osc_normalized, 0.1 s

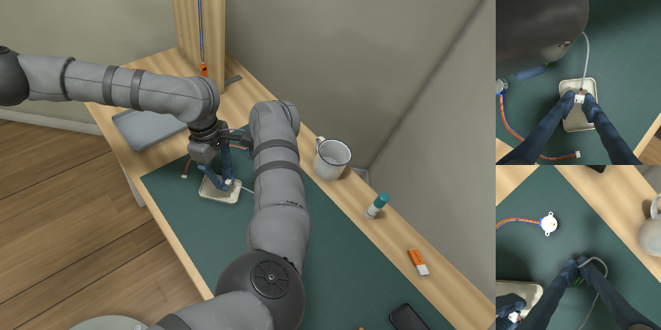R 730 -99 820, 26 10 -96, 66 -74 10, 2. L 620 -45 826, 6 -28 -96, -98 -21 0, 13. Camera 304 -325 1496, 48 33 -81, 64 -76 7

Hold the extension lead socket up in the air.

[0.000, 0.001, -0.006, -0.018, 0.008, 0.001, 1.00, 0.000, 0.000, 0.000, 0.000, 0.000, 0.000, 0.86]
